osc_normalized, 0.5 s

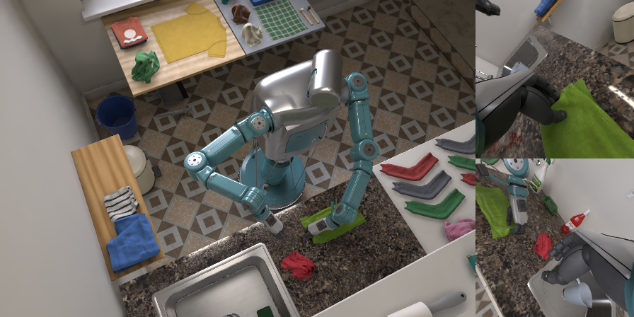R 457 -357 1102, 0 1 -100, 93 37 0, 36, tips 15 21 125, 21 72 125, 4 73 125. L 518 -156 926, 0 5 -100, -1 100 5, 26, tips 16 -26 124, 21 -71 126, 4 -64 125. Base. Camera 673 -656 2539, -35 19 -92, 42 91 3

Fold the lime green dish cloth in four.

[0.000, 0.000, 0.000, 0.000, 0.000, 0.000, 0.25, 0.000, 0.000, 0.000, 0.000, 0.000, 0.000, 0.000, 0.000, 0.000, -0.003, 0.037, 0.002, 0.000, 0.000, 0.000, 0.80, 0.000, -0.039, 0.000, 0.000, 0.045, -0.003, 0.000, 0.048, 0.001, 0.000, 0.000, 0.000]
